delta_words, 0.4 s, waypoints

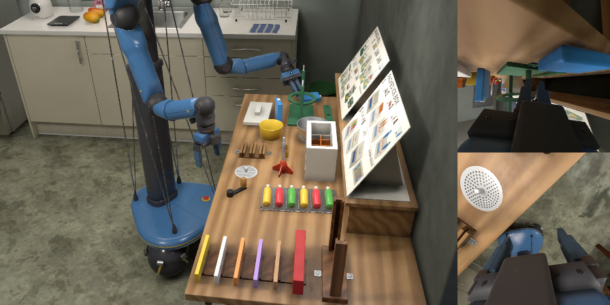R -113 987 1546, 0 100 0, -66 0 -75, 94. L 315 1005 2154, 33 52 -79, 94 -15 29, 14. Base. Camera 1063, -2 53 85, 100 3 0

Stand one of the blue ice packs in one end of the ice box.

R right 1 L right 21 up 14 away 15 tipaway 25 cw 33 tipright 9 open 53 B500500500
